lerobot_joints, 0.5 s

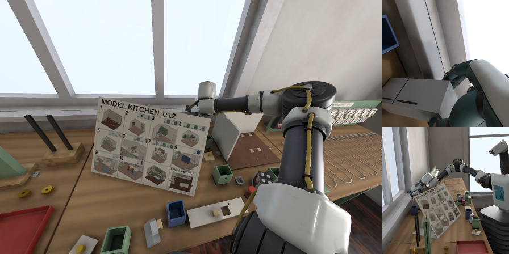R joints -12 113 101 51 -55 46, 516 -615 141, -15 -56 -82, 97 -26 0, 52, tips 15 13 124, 24 80 125, 7 80 125, -10 40 66, -21 40 59. Torso joints 199. Base. Head -45 30. Camera 146 -70 503, 51 -61 -61, -70 -71 13
{"j1.pos": -11.6, "j2.pos": 113.1, "j3.pos": 101.3, "j4.pos": 50.7, "j5.pos": -54.5, "j6.pos": 46.2, "grip.pos": 54, "thumb_x.pos": 15.2, "thumb_y.pos": 12.8, "thumb_z.pos": 124.4, "index_x.pos": 23.8, "index_y.pos": 80.0, "index_z.pos": 125.1, "middle_x.pos": 6.5, "middle_y.pos": 80.0, "middle_z.pos": 125.1, "ring_x.pos": -9.7, "ring_y.pos": 40.3, "ring_z.pos": 65.7, "little_x.pos": -21.2, "little_y.pos": 39.6, "little_z.pos": 58.9, "t1.pos": 198.9, "forward.pos": 0.0, "left.pos": 0.0, "turn_left.pos": 0.0, "pan.pos": -45.1, "tilt.pos": 30.0}

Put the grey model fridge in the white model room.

{"j1.pos": -8.2, "j2.pos": 113.4, "j3.pos": 102.0, "j4.pos": 53.1, "j5.pos": -56.2, "j6.pos": 43.2, "grip.pos": 37, "thumb_x.pos": 17.3, "thumb_y.pos": 39.7, "thumb_z.pos": 119.4, "index_x.pos": 22.6, "index_y.pos": 64.4, "index_z.pos": 123.1, "middle_x.pos": 5.4, "middle_y.pos": 64.5, "middle_z.pos": 122.0, "ring_x.pos": -9.7, "ring_y.pos": 40.2, "ring_z.pos": 60.5, "little_x.pos": -20.9, "little_y.pos": 39.7, "little_z.pos": 54.3, "t1.pos": 198.9, "forward.pos": 0.0, "left.pos": 0.2, "turn_left.pos": 0.0, "pan.pos": -45.0, "tilt.pos": 30.0}
